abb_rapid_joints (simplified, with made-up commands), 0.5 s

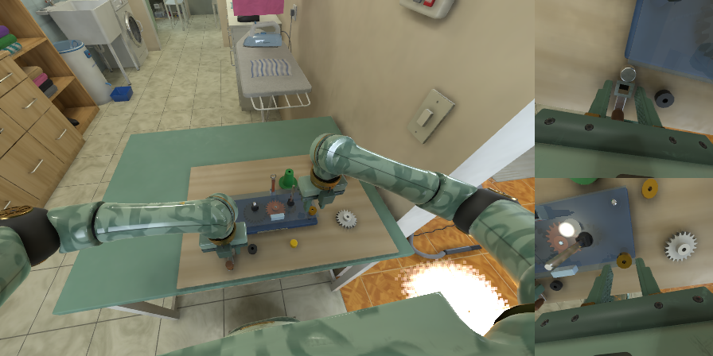R joints 48 43 -58 115 102 -125 102, 399 -199 108, 0 0 -100, 4 -100 0, 36. L joints 68 23 -100 108 88 -96 118, 341 58 30, -1 1 -100, -2 -100 -1, 36. Torso joints 370. Base. Head -10 51. Camera 130 -14 601, 62 -11 -78, -18 -98 0
T_ROB_R: MoveAbsJ [48.1,42.6,-57.8,115.3,101.8,-124.6,101.6], v10, fine, tool0;
T_ROB_R: g_MoveTo 36.2;
T_ROB_L: MoveAbsJ [67.6,22.8,-99.8,107.5,88.1,-95.9,117.6], v10, fine, tool0;
T_ROB_L: g_MoveTo 35.6;
Set_torso [370.5];
Set_base [0.0,0.0,0.0];
Set_head [-10.3,51.0];

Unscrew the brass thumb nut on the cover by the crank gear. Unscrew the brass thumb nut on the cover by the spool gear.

T_ROB_R: MoveAbsJ [51.6,44.1,-62.2,115.4,101.2,-120.3,152.7], v40, fine, tool0;
T_ROB_L: MoveAbsJ [73.8,22.9,-96.8,108.9,97.2,-100.2,90.5], v150, fine, tool0;
Set_base [-0.1,-0.1,0.0];
